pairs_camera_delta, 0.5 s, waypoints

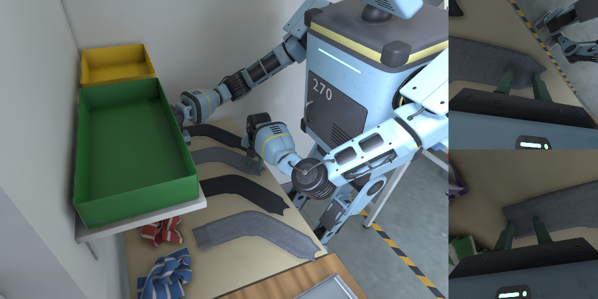R -191 38 1111, -1 77 64, 93 -22 28, 41. L 121 65 1095, -1 76 65, 83 36 -42, 38. Base. Camera 1553, 1 -76 -65

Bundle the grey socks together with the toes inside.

R: position x=+0 y=+2 z=+2 | L: position x=+0 y=+2 z=+1 grip=+3
